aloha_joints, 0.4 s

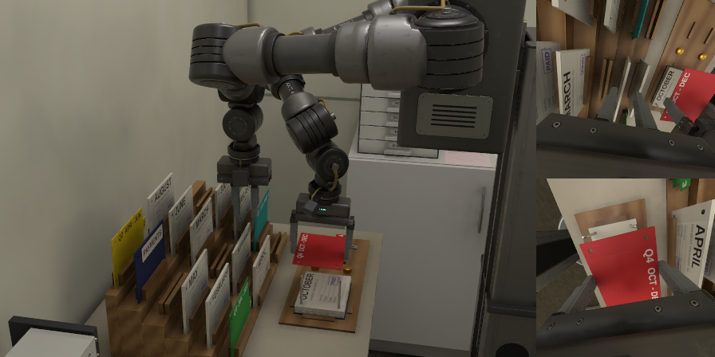R joints 72 -8 -121 111 -70 -29 -64, 282 -10 123, 4 2 -100, 100 5 4, 104. L joints 86 -8 -116 84 -64 -1 94, 453 -31 188, -1 0 -100, -100 -3 1, 28. Torso joints 932. Base. Camera 101 1290 830, 21 -90 -38, -98 -22 0
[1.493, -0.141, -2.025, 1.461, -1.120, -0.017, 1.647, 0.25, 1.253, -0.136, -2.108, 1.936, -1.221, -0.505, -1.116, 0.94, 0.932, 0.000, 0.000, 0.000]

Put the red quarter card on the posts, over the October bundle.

[1.449, -0.161, -2.058, 1.408, -1.097, -0.049, 1.610, 0.25, 1.229, -0.137, -2.108, 1.918, -1.220, -0.484, -1.088, 0.87, 0.933, 0.000, 0.000, 0.000]
